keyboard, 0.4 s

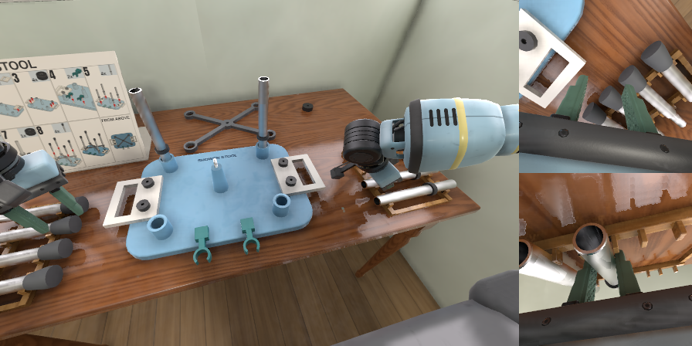R 340 420 357, 63 76 16, -25 0 97, 24. L -375 335 195, 1 100 -1, -74 0 -67, 45. Base. Camera 444, 0 74 67, 100 0 0

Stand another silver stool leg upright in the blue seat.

R> a41 r72 s10 k2 q2 j6 x24
